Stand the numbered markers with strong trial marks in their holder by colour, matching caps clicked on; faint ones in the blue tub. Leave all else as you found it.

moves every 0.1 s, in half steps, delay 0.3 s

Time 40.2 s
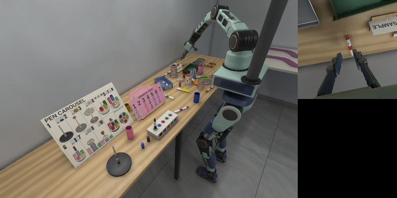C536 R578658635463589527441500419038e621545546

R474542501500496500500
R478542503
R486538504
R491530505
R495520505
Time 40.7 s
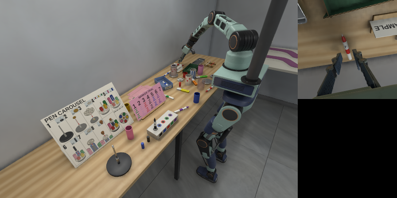C536 R573667636463589525444500417038e618553548

R496514502
hold
hold
hold
R500500500500498500462
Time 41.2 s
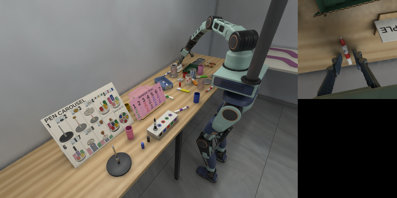C536 R571673636463589525444500417038e616561548

hold
hold
hold
hold
hold
hold
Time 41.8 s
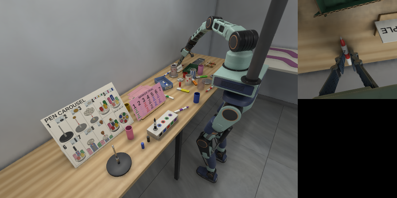C536 R571673636462589525444500417015e616562548

hold
R500488500
R500466500
R500444498502494498500
R499432494501482492500
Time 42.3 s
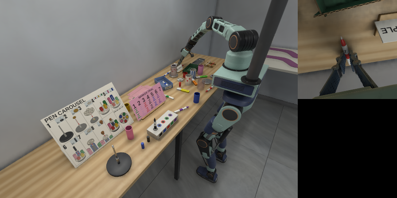C536 R571673636462589525444500417014e616562548

R497428492500472488500
R497428492500468486500e495464491
R497432490502466486500
R495432491502464486500
R490434483500464488500
